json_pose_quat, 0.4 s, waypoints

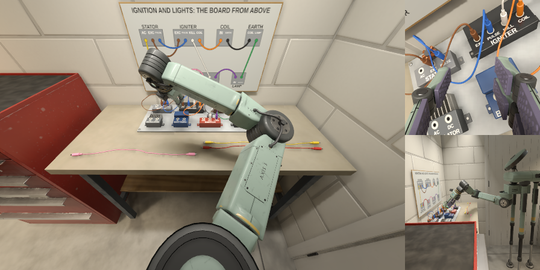R 799 129 142, 68 0 -73, -37 -86 -34, 50. Base. Head 0 43. Camera 239 0 439, 73 0 -68, 0 -100 0
{"arm": {"position": [0.799, 0.129, 0.142], "rotation": [0.095, -0.899, 0.244, -0.352], "gripper": 0.050}, "base": [0.000, 0.000, 0.000], "head": [0.001, 0.750]}

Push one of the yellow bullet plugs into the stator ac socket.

{"arm": {"position": [0.747, 0.066, 0.142], "rotation": [0.100, -0.876, 0.418, -0.216]}}
